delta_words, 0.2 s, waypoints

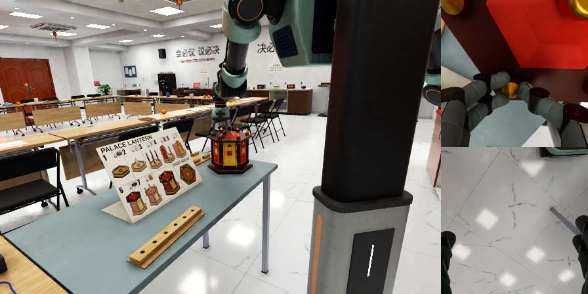R 656 271 1130, 0 100 0, -98 0 -17, 126, tips 0 -75 146, 12 74 147, -12 74 147. L -8 294 1231, -3 100 -1, 100 3 -9, 7, tips 0 11 144, 12 -13 145, -12 -12 145. Base. Camera 1249, -1 28 96, 100 3 0

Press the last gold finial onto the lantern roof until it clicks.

R away 1 tipaway 0t500500500i500500500m500500500 L right 1 down 23 near 5 tipnear 2 tipright 1 close 7t500464475i500531483m500531483 B500500500
